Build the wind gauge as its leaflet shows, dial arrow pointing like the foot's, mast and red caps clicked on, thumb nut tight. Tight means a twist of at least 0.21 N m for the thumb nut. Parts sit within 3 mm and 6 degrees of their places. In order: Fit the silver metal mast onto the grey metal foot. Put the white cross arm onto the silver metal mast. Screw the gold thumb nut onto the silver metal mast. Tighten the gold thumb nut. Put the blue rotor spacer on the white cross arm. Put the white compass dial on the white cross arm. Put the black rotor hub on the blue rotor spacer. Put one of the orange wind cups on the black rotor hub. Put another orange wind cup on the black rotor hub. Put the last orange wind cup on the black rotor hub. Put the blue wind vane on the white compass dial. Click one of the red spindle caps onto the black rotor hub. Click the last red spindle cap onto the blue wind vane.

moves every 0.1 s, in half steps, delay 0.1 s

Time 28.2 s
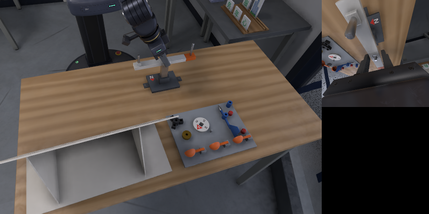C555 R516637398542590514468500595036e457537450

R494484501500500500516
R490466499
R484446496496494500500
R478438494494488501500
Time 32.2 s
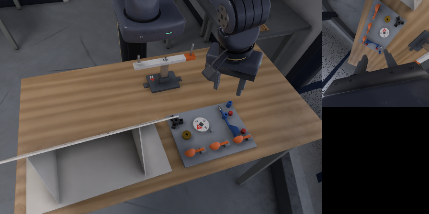C555 R554606341522597506412517544049e511524413

hold
hold
hold
R496504500498494501500
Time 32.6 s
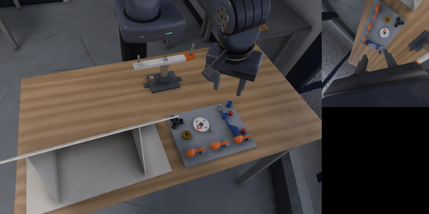C555 R554606341522597506412517544049e511524412

R494510501496486500500
R491518501494476501500
R487524498492468502500
R486528499492464502500
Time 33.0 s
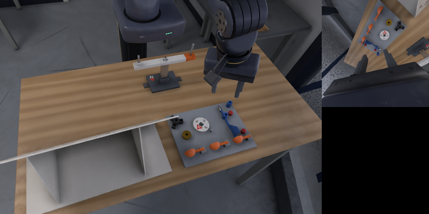C555 R552609340521598505407518532049e511524411

R486530499492464502500
R487530498492464502500
R486528496492464502500
R487528498492464502500
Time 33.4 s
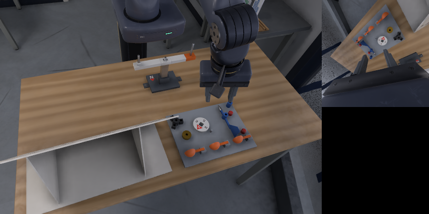C555 R550616340518598505402518504049e512526410

R486530499493464504500
R486528499493464504500
R487528498492464502500
R487528498492462502500
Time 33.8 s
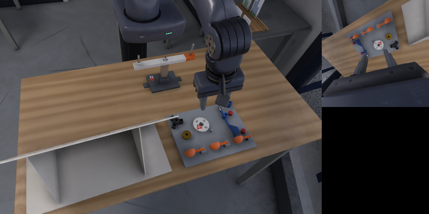C555 R547623339514599504404515477049e512528408

R486528499495462503500
R486528499495464503500
R486528496495464503500
R487528498495464503500
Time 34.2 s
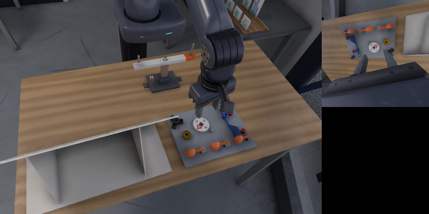C555 R545629338511599503414512450049e512530406

R487530498495464503500
R486528499496464505500
R486528499496464505500
R487528498495464503500
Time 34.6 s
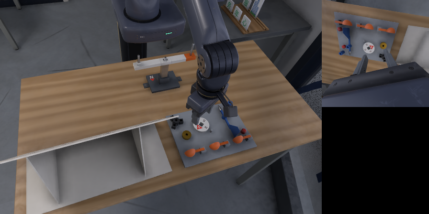C555 R542636337508600503431507428049e513533403

R487528498495462503500
R486528499496462505500
R486530499498464504500
R487528498498464504500
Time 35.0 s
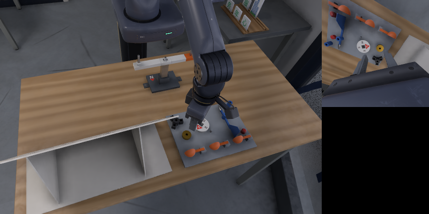C555 R539642337504600502453504412049e513536401

R486526496498464504500
R487528498498464504500
R487526498498466504500
R490520499498472504500
